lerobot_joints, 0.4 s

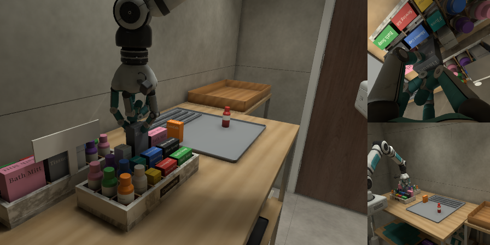R joints -18 47 76 -4 57 31, 681 192 141, 2 -5 -100, 98 -19 3, 25, tips 0 -24 146, -21 7 91, 10 16 147, -11 16 148, 14 4 118. Torso joints 721. Base. Camera 377 707 354, 32 -89 -32, -94 -35 5
{"j1.pos": -18.2, "j2.pos": 47.0, "j3.pos": 75.7, "j4.pos": -3.6, "j5.pos": 57.0, "j6.pos": 31.2, "grip.pos": 16, "thumb_x.pos": 0.0, "thumb_y.pos": -23.7, "thumb_z.pos": 146.2, "index_x.pos": -20.6, "index_y.pos": 7.3, "index_z.pos": 91.5, "middle_x.pos": 10.3, "middle_y.pos": 15.6, "middle_z.pos": 146.6, "ring_x.pos": -10.9, "ring_y.pos": 15.9, "ring_z.pos": 147.6, "little_x.pos": 13.8, "little_y.pos": 4.5, "little_z.pos": 117.8, "t1.pos": 720.6, "forward.pos": 0.0, "left.pos": 0.0, "turn_left.pos": 0.0}

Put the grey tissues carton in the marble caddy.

{"j1.pos": -18.3, "j2.pos": 50.2, "j3.pos": 76.4, "j4.pos": -3.8, "j5.pos": 52.9, "j6.pos": 31.6, "grip.pos": 6, "thumb_x.pos": 0.0, "thumb_y.pos": -15.5, "thumb_z.pos": 142.4, "index_x.pos": -20.6, "index_y.pos": 6.1, "index_z.pos": 93.7, "middle_x.pos": 8.3, "middle_y.pos": 10.7, "middle_z.pos": 144.2, "ring_x.pos": -8.5, "ring_y.pos": 10.5, "ring_z.pos": 144.9, "little_x.pos": 16.9, "little_y.pos": 5.4, "little_z.pos": 113.6, "t1.pos": 720.7, "forward.pos": 0.0, "left.pos": 0.0, "turn_left.pos": 0.0}
